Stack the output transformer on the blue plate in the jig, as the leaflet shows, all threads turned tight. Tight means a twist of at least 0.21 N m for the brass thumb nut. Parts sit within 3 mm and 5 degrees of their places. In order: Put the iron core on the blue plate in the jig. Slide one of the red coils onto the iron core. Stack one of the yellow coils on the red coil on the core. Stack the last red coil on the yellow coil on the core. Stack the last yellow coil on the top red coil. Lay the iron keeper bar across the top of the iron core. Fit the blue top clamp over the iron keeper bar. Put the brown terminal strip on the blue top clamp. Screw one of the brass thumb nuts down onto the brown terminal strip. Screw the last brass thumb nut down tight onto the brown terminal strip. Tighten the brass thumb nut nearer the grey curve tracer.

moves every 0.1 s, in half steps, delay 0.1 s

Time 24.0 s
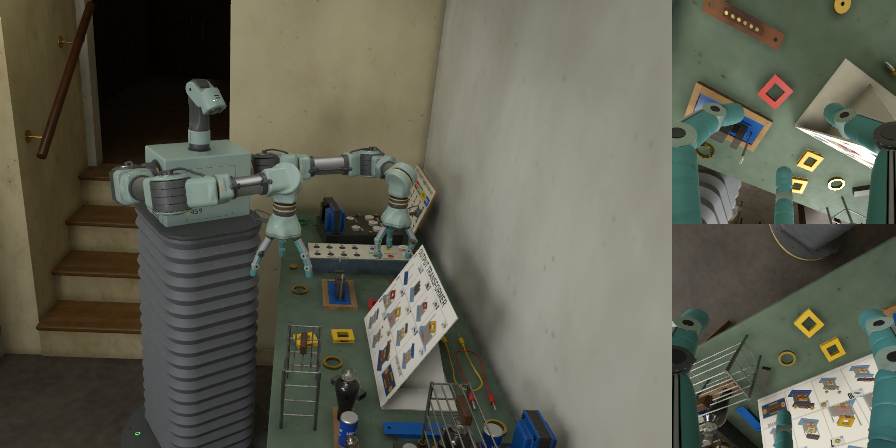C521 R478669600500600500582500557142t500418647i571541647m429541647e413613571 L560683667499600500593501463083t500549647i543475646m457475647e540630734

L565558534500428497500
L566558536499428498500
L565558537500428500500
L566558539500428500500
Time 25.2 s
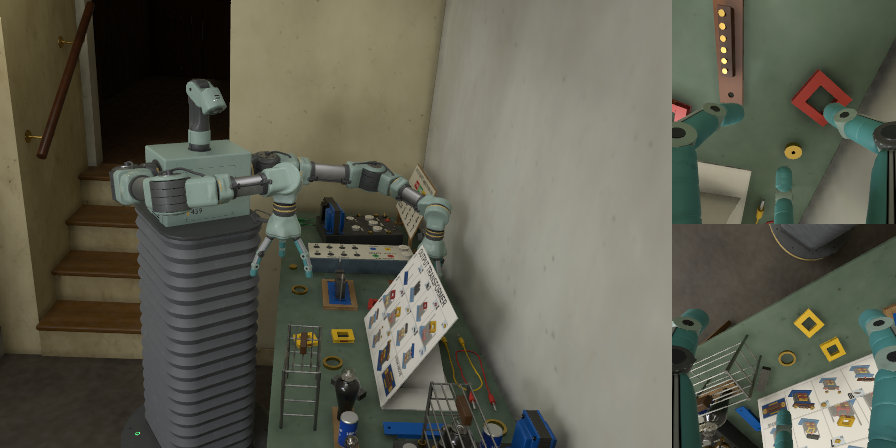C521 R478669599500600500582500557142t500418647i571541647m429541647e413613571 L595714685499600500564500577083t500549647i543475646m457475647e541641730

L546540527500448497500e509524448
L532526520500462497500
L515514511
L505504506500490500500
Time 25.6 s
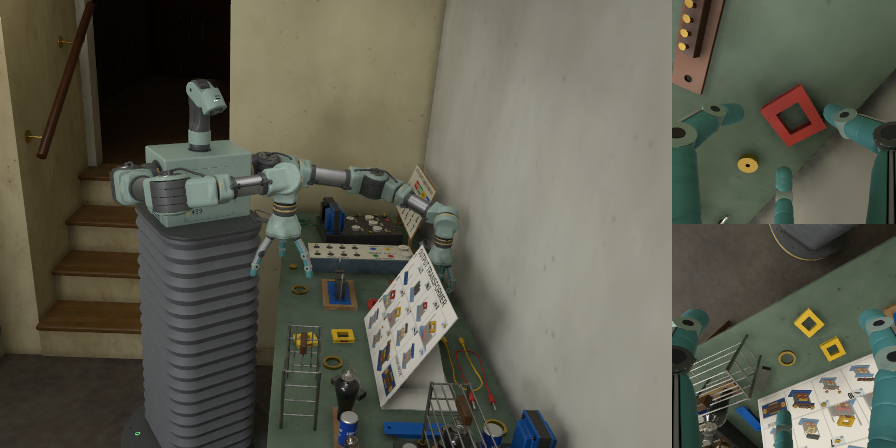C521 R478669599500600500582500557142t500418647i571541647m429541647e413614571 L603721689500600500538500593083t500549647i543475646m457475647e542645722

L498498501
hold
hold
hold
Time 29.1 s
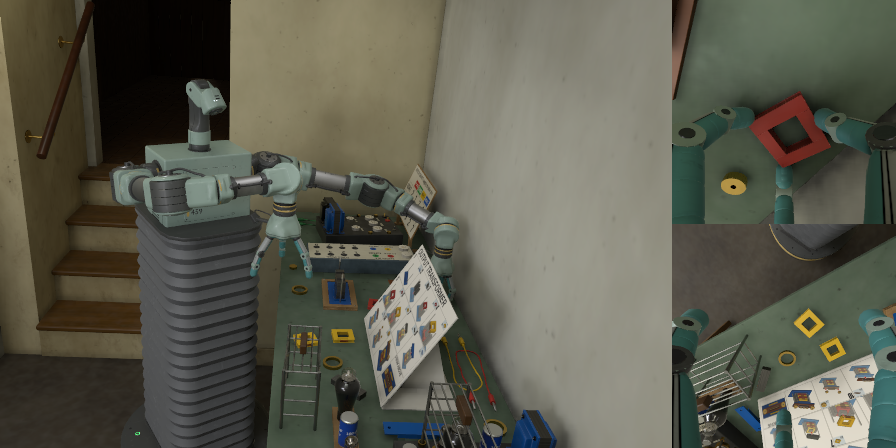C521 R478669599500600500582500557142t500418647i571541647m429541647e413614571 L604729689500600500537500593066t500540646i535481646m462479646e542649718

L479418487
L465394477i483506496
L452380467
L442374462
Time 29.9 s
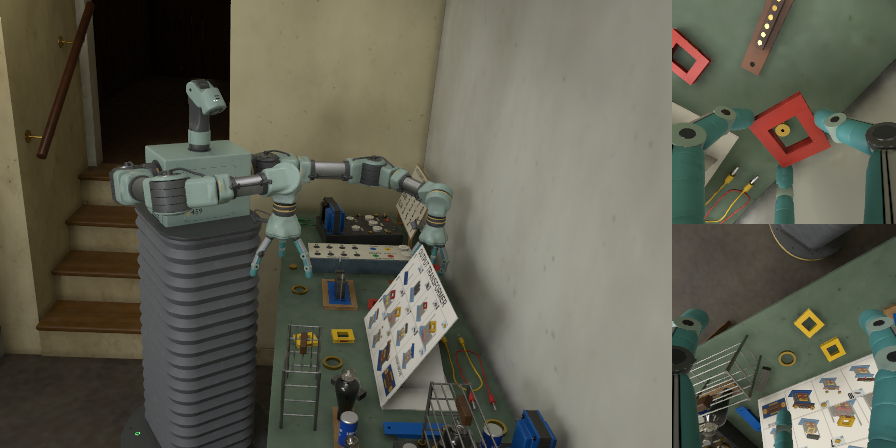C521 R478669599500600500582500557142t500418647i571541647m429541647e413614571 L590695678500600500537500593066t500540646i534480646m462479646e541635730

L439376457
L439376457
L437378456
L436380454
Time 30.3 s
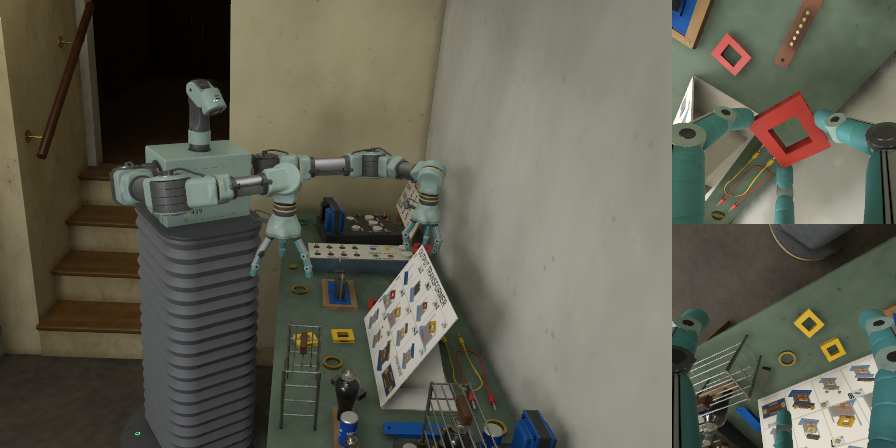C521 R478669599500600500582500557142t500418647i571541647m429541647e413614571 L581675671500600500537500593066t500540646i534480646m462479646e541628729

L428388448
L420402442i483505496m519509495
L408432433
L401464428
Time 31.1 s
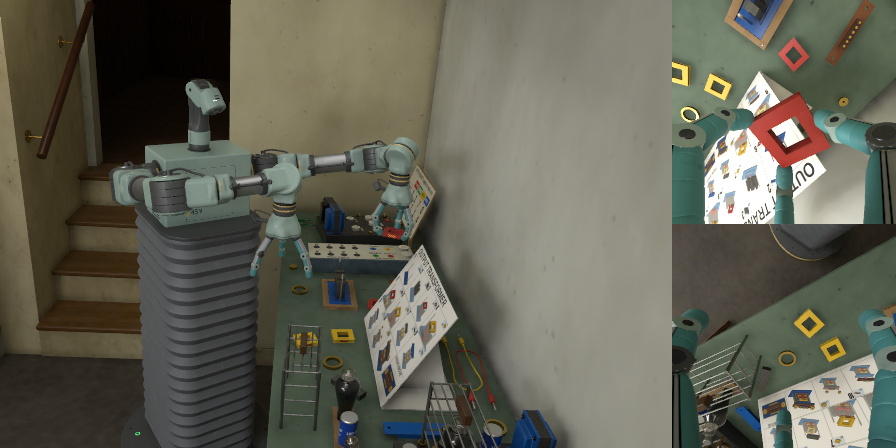C521 R478669599500600500582500557142t500418647i571541647m429541647e413613571 L552663650500600500537499593066t500539646i534480646m462479646e543623716

L401568428
L399568428
L400568427
L400568427
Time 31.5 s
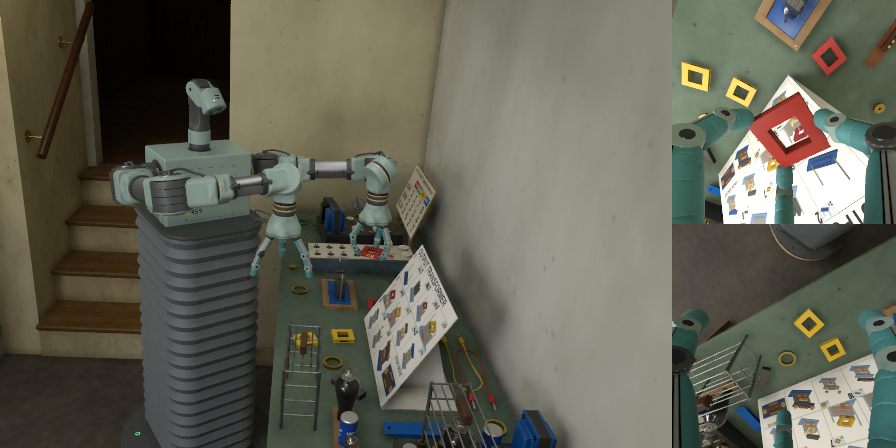C521 R478669599500600500582500557142t500418647i571541647m429541647e413613571 L536674638500600500537499593066t500539646i534480646m462479646e544630706

L401568428
L403568430
L405566433
L412560438
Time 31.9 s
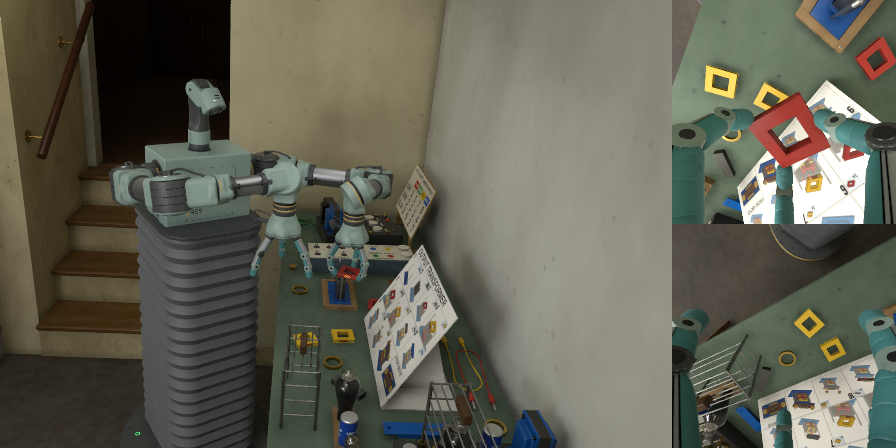C521 R478669599500600500582500557142t500418647i571541647m429541647e413613571 L521686626500600501537499593066t500539646i534480646m462479646e543638691

L428548448
L447534464
L468518480
hold
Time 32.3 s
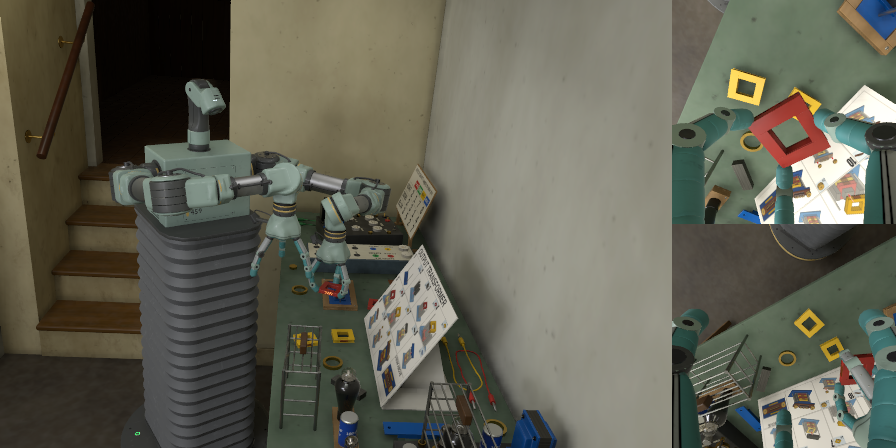C521 R478669599500600500582500557142t500418647i571541647m429541647e413613571 L511693619500600500537500593066t500539646i534480646m462479646e541643682

hold
hold
Lt499490498m519509496
hold
hold
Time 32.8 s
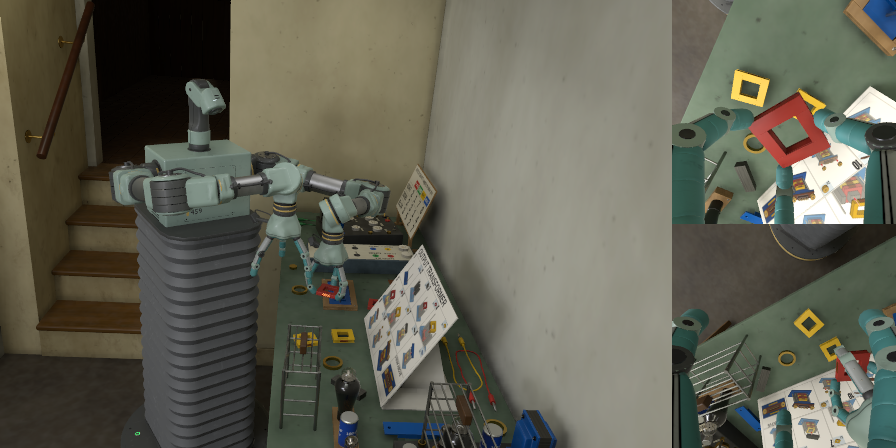C521 R478669600500600500582500557142t500418647i571541647m429541647e414613571 L510694618500600500537500593066t500539646i534480646m462478646e540644681

hold
L498498501
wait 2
B501499502
B502497509
B504493519
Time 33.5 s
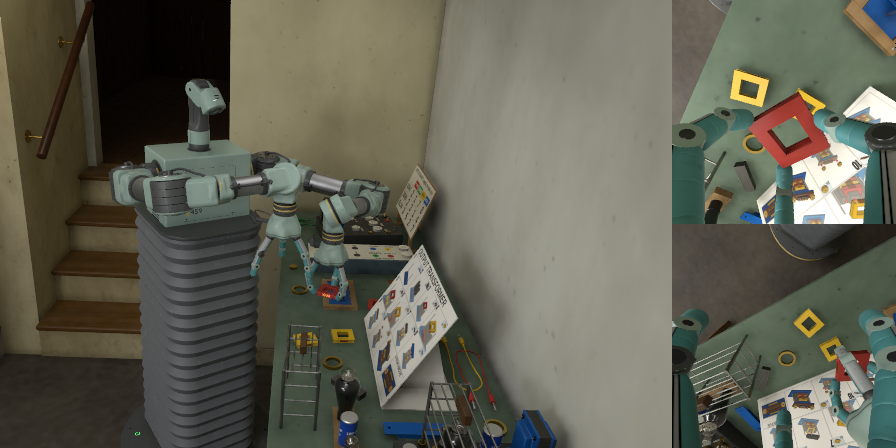C521 R478669600500600500582500558142t500418647i571541647m429541647e414613570 L511694619500600500536500593066t500539646i534479646m462478646e540644682

R496498498 B507489529
Li484505496m520509495 B510485539
B512482548
B514480557
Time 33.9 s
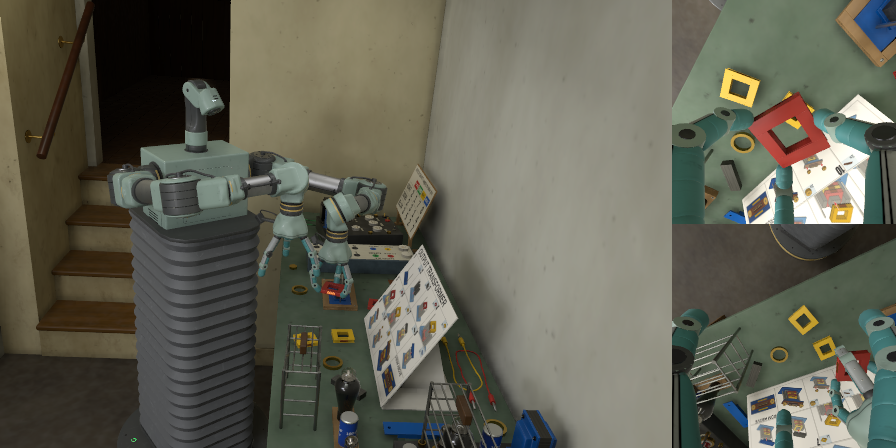C521 R484669602500600500576500566142t500418647i571541647m429541647e423613566 L515694624500600500526500596066t500539646i534479646m462478646e537644689

B517477565
B519475572
B520472578
B521471582
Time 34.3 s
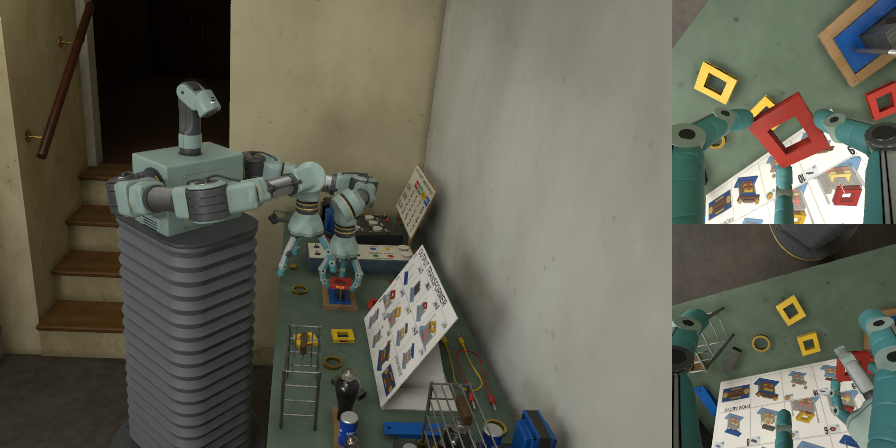C521 R495669607500600500561500579142t500418647i571541647m429541647e442613561 L521694635500600500507500600066t500539646i534479646m462478646e530644704

B522470585
B523470587
B523469588
B523469587
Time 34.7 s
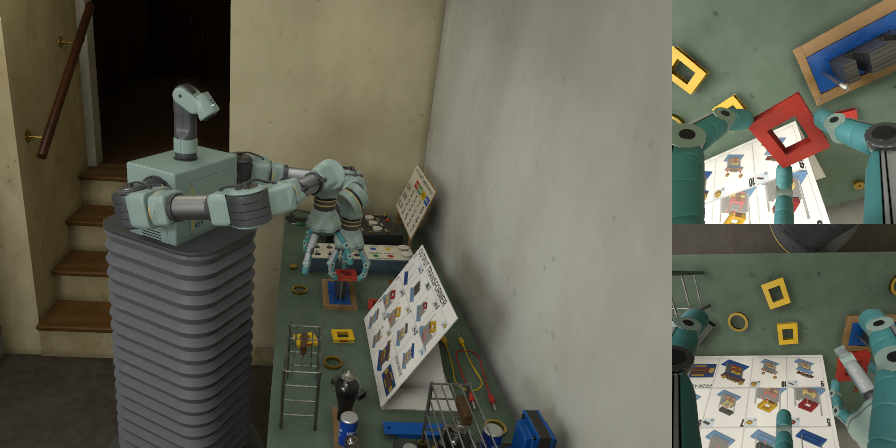C521 R506669617500600500541500591142t500418647i571541647m429541647e466613560 L524694651500600500483500599066t500539646i534479646m462478646e517644720

Lt499491498i485505497m520508496 B523470585
B522471582
B520472579
Lt499491498i484505496m520509495 B519474573
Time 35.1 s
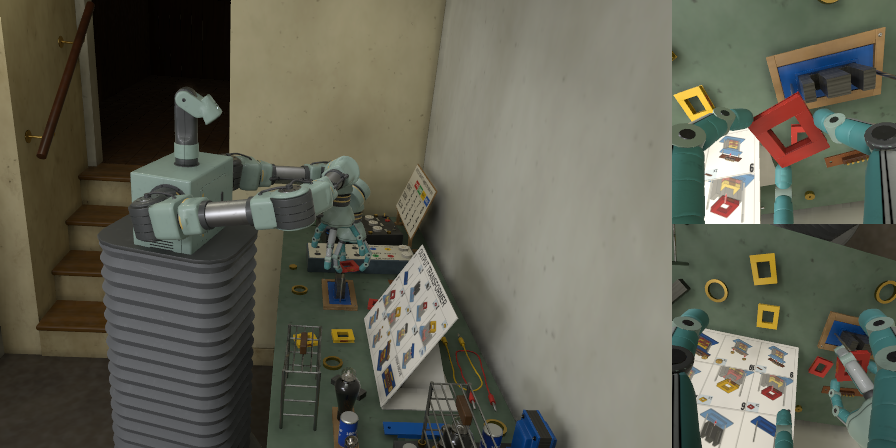C521 R515669629500600500518500598142t500418647i571541647m429541647e489613564 L525694665500600500461500592066t500539646i534479646m462477646e501644731

B517477566
B515479558
B512482551
B510485542
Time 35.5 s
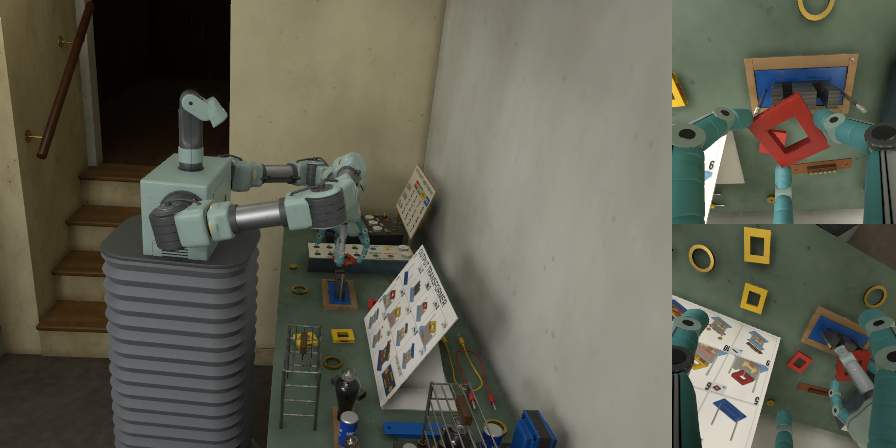C521 R519669639500600500501500600142t500418647i571541647m429541647e505613570 L523694676500600500446500584066t500539646i534479646m462477646e488644737

B508489531
B506492521
B503496511
hold
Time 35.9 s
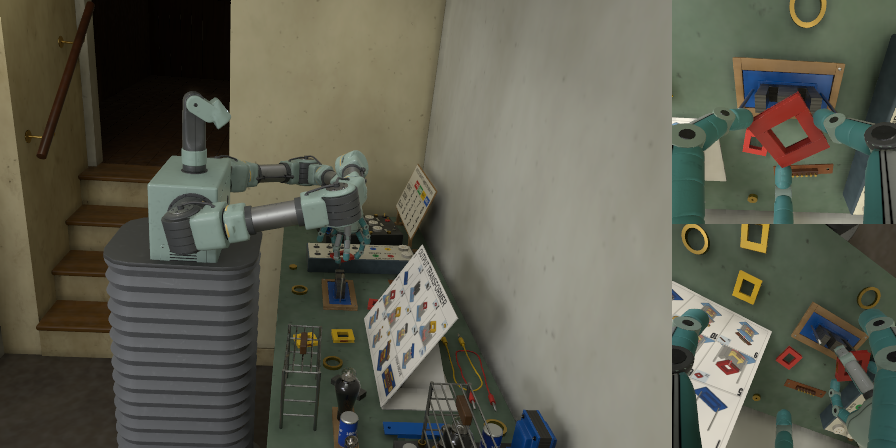C521 R520669643500600500494500600142t500418647i571541647m429541647e511613573 L521694681500600500440500580066t500539646i534479646m462477646e483644739

hold
R497498484500490500500t500502500i499499500m501499500 L494496499500512500500
R499502467500476500500t500510500i492495500m508495500 L495498497500526500500
R504506442500458500500t500512500i490494500m510494500 L493500495500546500500
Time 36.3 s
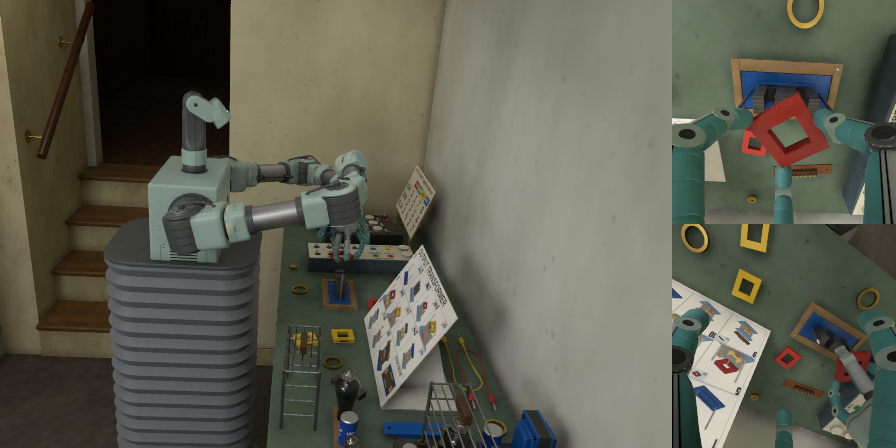C521 R520669641500600500490500600141t500422647i568539647m432539647e511613571 L521694681500600500444500583066t500539646i534479646m462477646e483644739

R504508424500444500500t500510500i491495500m509495500 L492500494500558500500
R505510412500436500500t500507499i491495499m509495499 L491500495502566499500
R501510408500430500500t500506500i491495500m509495500 L490500498502568499500
R501510408500428500500t500505500i491495500m509495500 L489500496500568500500
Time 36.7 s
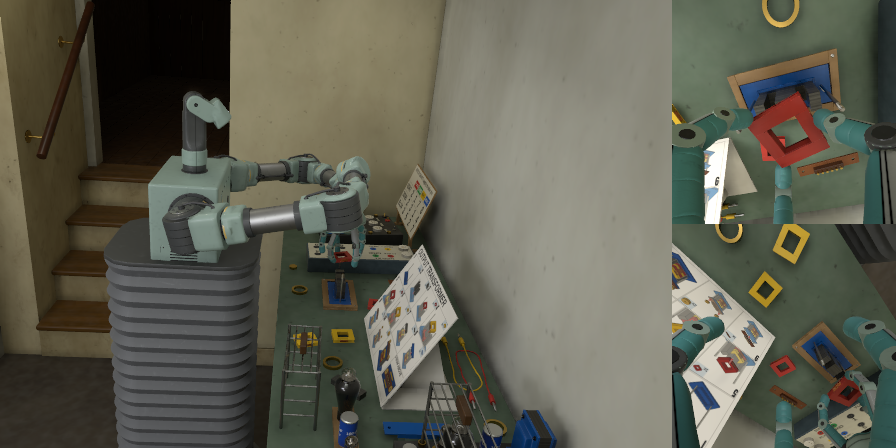C521 R521671630500600500462500593116t500433647i557533647m443533647e510613562 L520695680500600500471500596066t500539646i534479646m462477646e483642739

R501510408500428500500t500506500i490494500m510494500 L490502498500568500500
R504510408500428500500t500507500i490494500m510494500 L489500496500568500500
R503512407500430500500t500508500i490494500m510494500 L489502496500570500500
R503510407500428500500t500508500i490494500m510494500 L491500495500570500500
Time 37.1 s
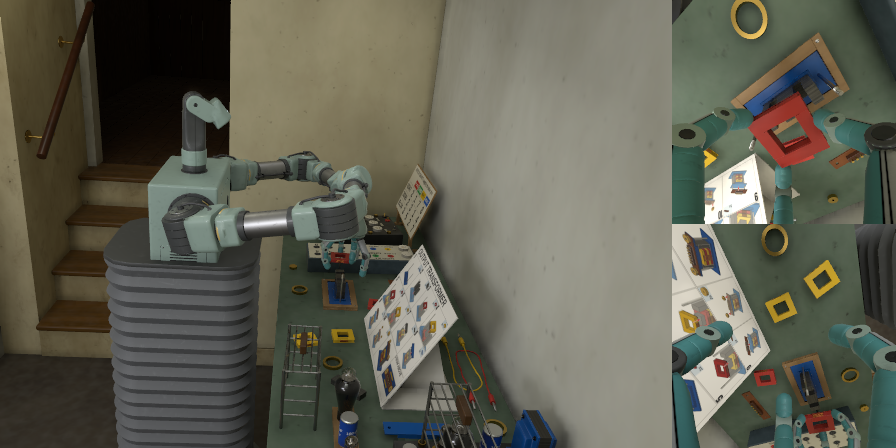C521 R522673613500600500425500566090t500442647i544525647m456525647e507612544 L519696680500600500515500599066t500539646i534479646m462477646e482640740

R503510407500428500500t500508500i490494500m510494500 L491502495500570500500t499492498i483504496m520510495
R504510408500428500500t500508500i489494500m511494500 L492500496502568499500
R504510408500428500500t500508500i495498500m505498500 L490504498502568499500
R504512408500428500500t500511500i495497500m505497500 L490506498500568500500
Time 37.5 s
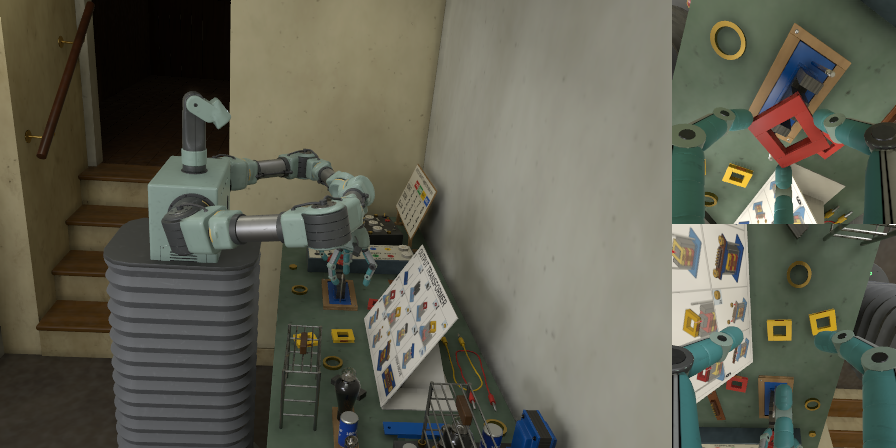C521 R523675598500600500405500530067t500452647i533519647m467519647e502612531 L518697680500600500552500585066t500539646i534479646m462478646e482637740

R504510408500428500500t500512500 L489508496500570500500
R503512407500428500500t500503500i494497499m506497499 L489512496500570500500
R503510407500428500500t500512497i482490494m518490494 L490516498500570500500
R501510408500428500500t500504499i496498499m504498499 L489522499500568500500
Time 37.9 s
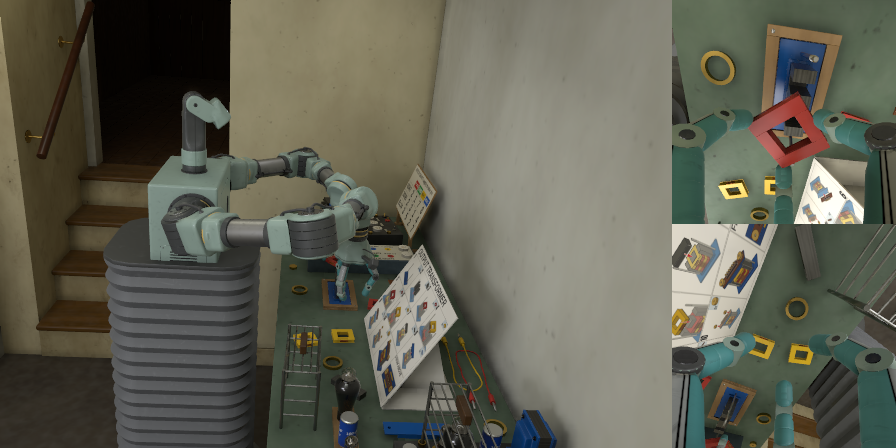C521 R524677583500600500401500489049t500462646i526515646m474515646e495612519 L516699679500600500582500558066t500539646i534479646m462478646e482636741

R504510408500428500500t500503500i505502501m495502501 L490524498500568500500
R503510409500428500500 L490526498500568500500
R504512411499428498500 L490526498500564500500
R504516414499430498500 L490522498500554500500
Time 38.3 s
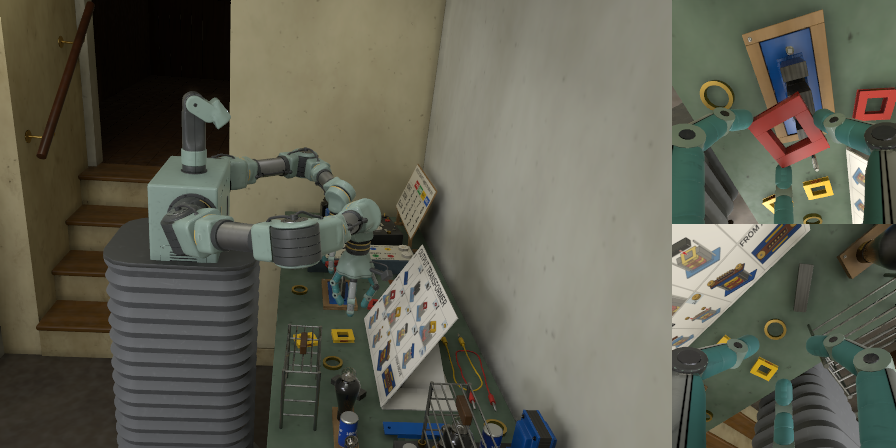C521 R525680568500600501413500451053t500465646i530517646m470517646e487613508 L515704679500600500597500523066t500539646i534479646m462478646e482637741

R503528419499436498500i501501500m499501500 L492518499502540499500
R501556439500452500500 L494510499502524499500
R501588460500470500500
R500618482500484500500 Lt499492498m519509495
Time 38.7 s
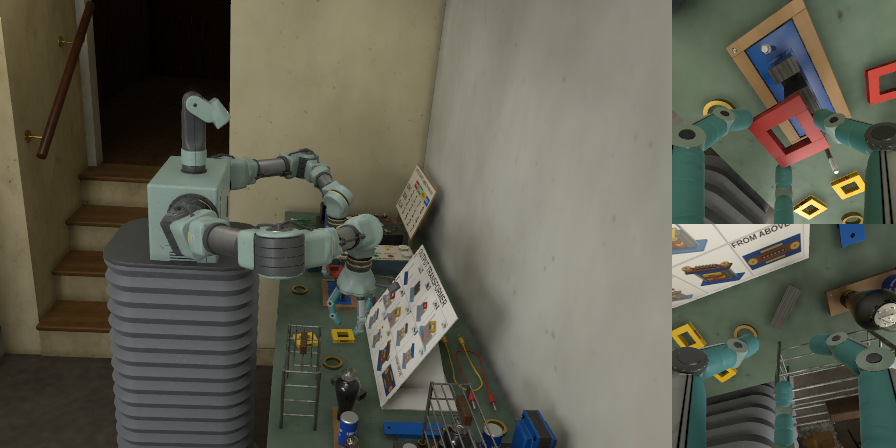C521 R525688556500600500432500427054t500465646i531517646m470517646e482617502 L514706679500600501600500504066t500539646i534479646m462478646e482637740

R499632493
R497634500
R496628501
R496604501e519554513
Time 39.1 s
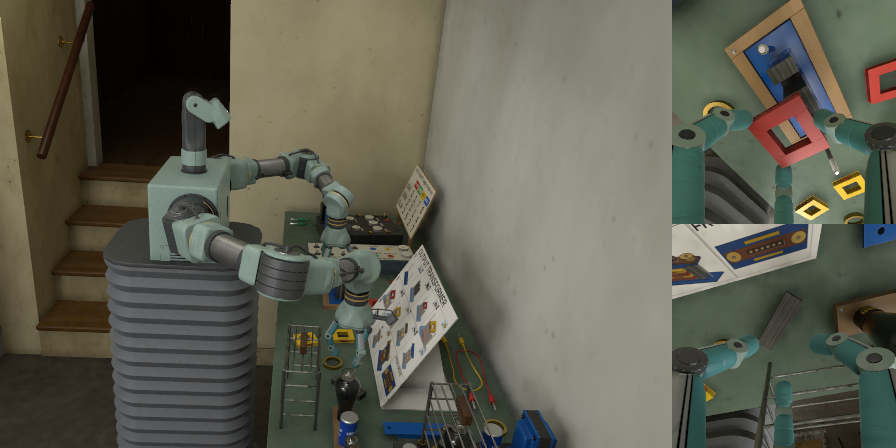C521 R526710556499600500434500425054t500465646i531517646m469517646e484629502 L514706679500600501600500504066t500539646i534478646m462478646e482637740

R496576501e515540511
R498540501e510522509
R496518501e508510509
hold
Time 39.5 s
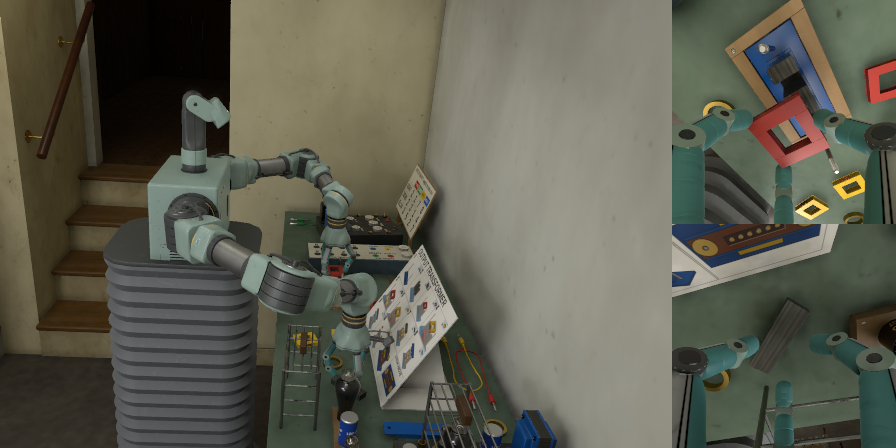C521 R526720556500600500434500425054t500465646i531517646m469517646e486634504 L514706679500600501600500504066t500539646i534478646m462478646e482637740

R497498500
hold
hold
hold
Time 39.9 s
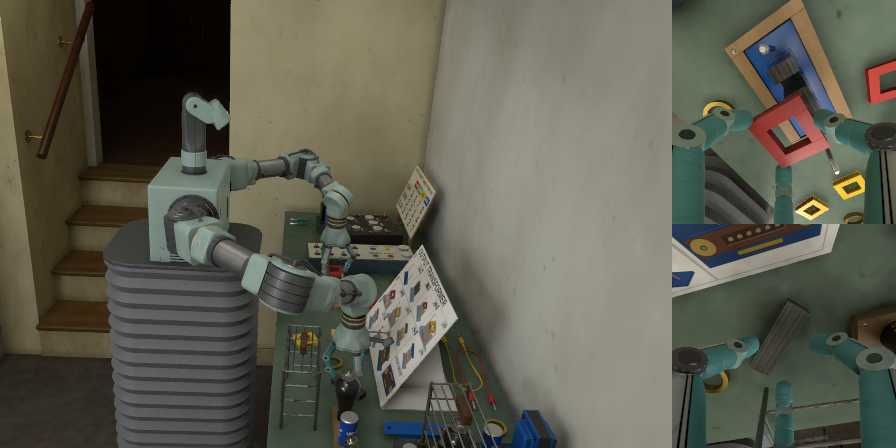C521 R526720556500600500434500425054t500465646i531517646m469517646e486633504 L514706679500600501600500504066t500539646i534478646m462478646e482638740

hold
R496496501 L497498503
hold
hold
R498496501
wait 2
L513502510500502500500
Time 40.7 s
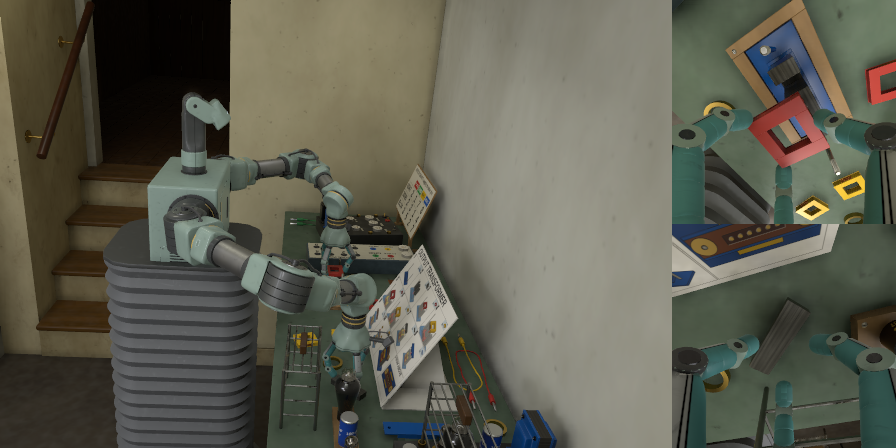C521 R525720556500600500434500425054t500465646i531517646m469517646e486633504 L514706679500600501600500504066t500539646i534478646m462478646e482638741

L527508517
L532514520498504501500
L526516515t499492498m520508495
L515516508
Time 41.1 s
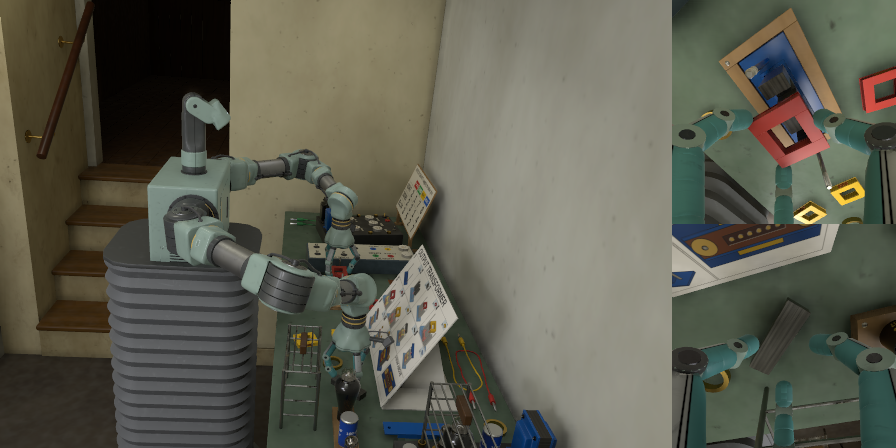C521 R526720556500600500434500425054t500465646i531517646m469517646e486633504 L519709682499600500600501503066t500539646i534478646m462478646e482638741

L505518503
L500528500500500497500
L497538500
L497550500
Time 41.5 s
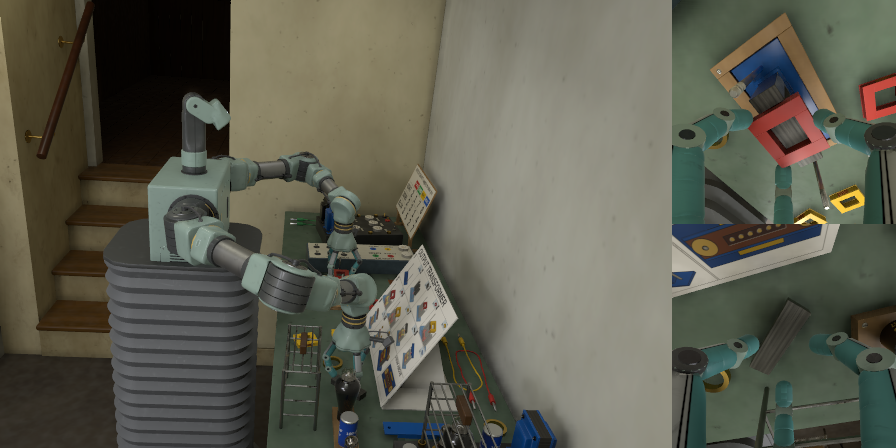C521 R525720556500600500434500425054t500465646i531517646m469517646e486633504 L520713682500600500600500502066t500538646i534478646m462477646e482641740

L497552500
L498546501
L498534501
L497518500
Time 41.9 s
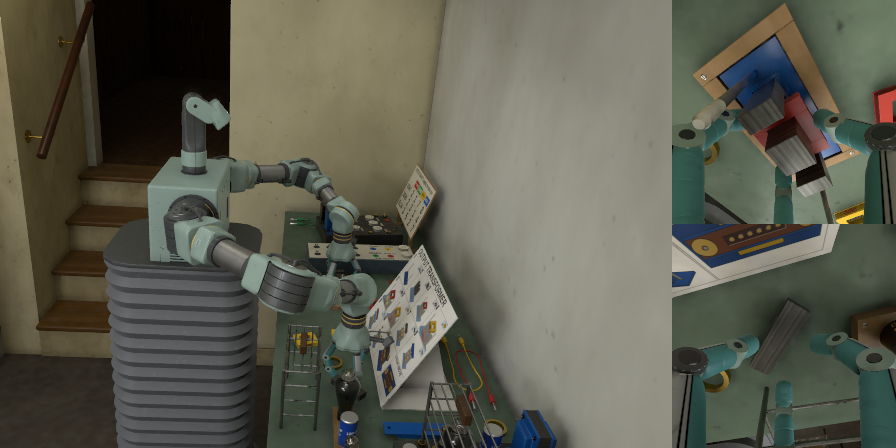C521 R526720556500600500434500425054t500465646i531517646m469517646e486633504 L520722682500600500600500502066t500538646i534478646m462477646e482646739

L497506500
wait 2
Lt500496499i491502498m510504498
Lt500501500i500500501m500500501
Lt500502500i501499500m499499500
Lt500503500i502499500m498499500
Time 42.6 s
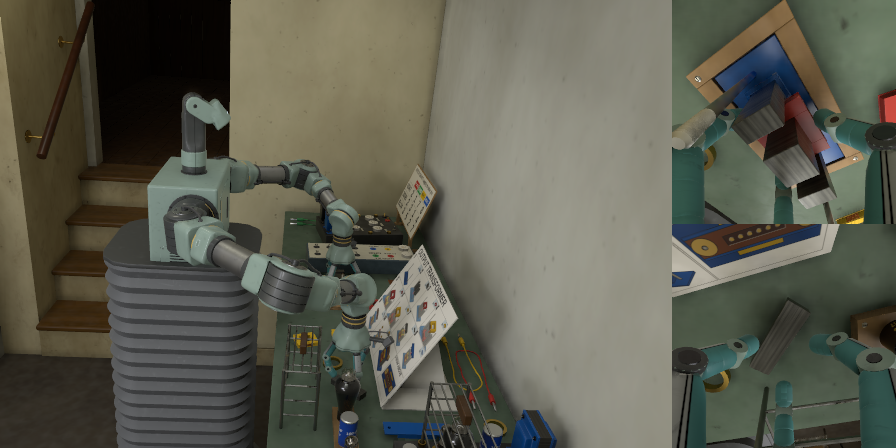C521 R525720556500600500434500425054t500465646i531517646m469517646e486633504 L520723682500600500600500502068t500539646i535478647m460477647e482647739

Lt500504500i503498500m498498500
Lt500507500i506497500m495497500
Li505498500m496498500
Lm499500500
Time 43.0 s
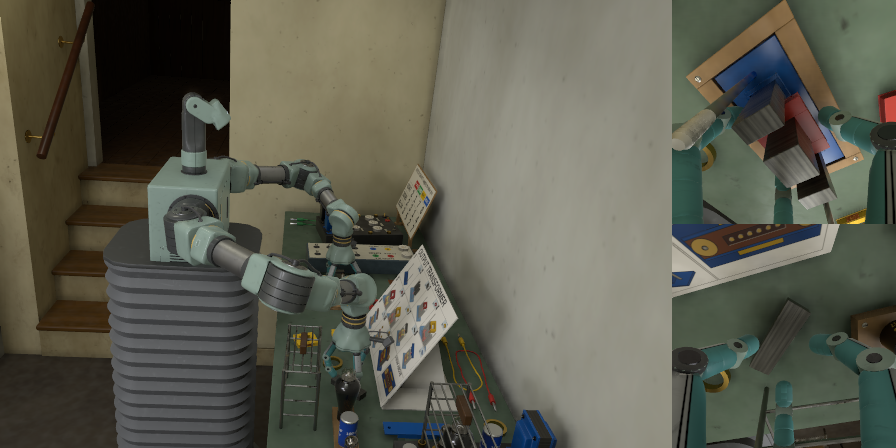C521 R525720556500600500434500425054t500465646i531517646m469517646e486633504 L520723682500600500600500502080t500546646i540476647m456474647e482647739

Lt500502501m502502500
hold
L497488500
L497470500
L499442498t500501500i502500500m499500500e506462498
L499414496500504500500
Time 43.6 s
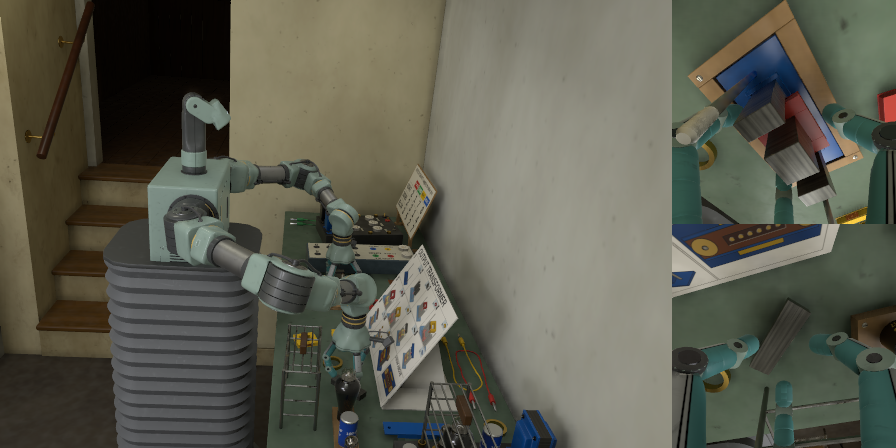C521 R525720556500600500434500425054t500465646i531517646m469517646e486633504 L520720682500600500600500502080t500548647i541475647m458476647e482645740

L499404483500512500500
R497498500 L499412462500526500500
L500430438501542502500
L502444421501554502500
